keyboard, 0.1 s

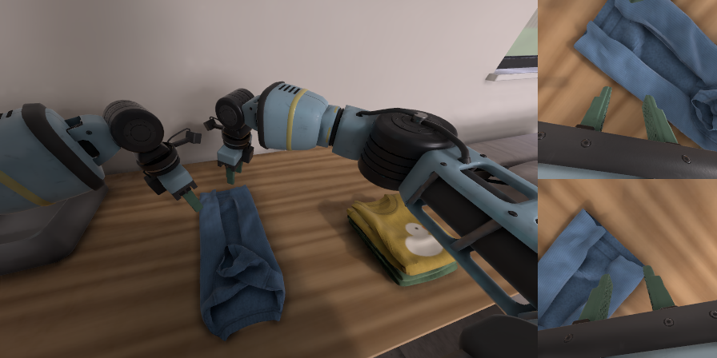R -103 324 432, -17 97 17, 30 -11 95, 42. L -190 316 315, 14 98 16, 68 2 -73, 42. Base. Head -16 38. Camera 1166, 0 62 78, 100 0 0

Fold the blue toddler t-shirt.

R> d1 f1 w2 q3 L> a2 f1 w10 e3 j1
